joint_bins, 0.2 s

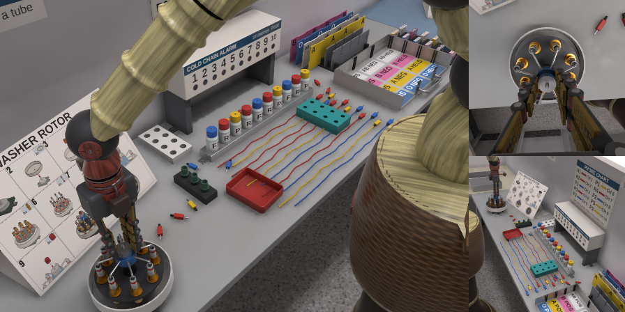R joints -30 35 33 70 0 42 -126, 607 338 162, 0 0 -100, -40 -92 0, 28. Torso joints 411. Base. Camera 189 764 871, 29 -70 -65, -93 -38 0

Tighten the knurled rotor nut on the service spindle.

128 128 128 128 127 128 214 31 128 128 128 128
